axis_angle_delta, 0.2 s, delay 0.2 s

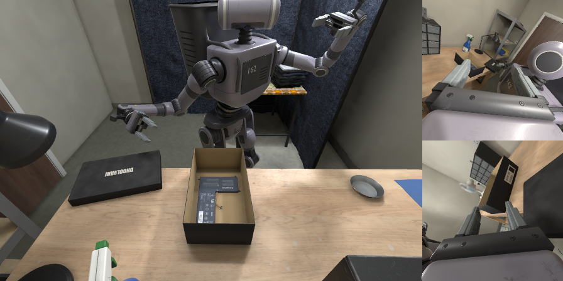R 34 -546 143, 99 6 -11, -4 -66 -75, 56. L 360 118 474, -15 -99 -7, -96 13 26, 94. Camera 686 -796 599, -59 53 -61, 68 73 -3

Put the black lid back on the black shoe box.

right position: -8.9 -4.7 -4.6; rotation: 0.74 -0.16 -0.65 26.5
left position: 0.0 0.0 0.0
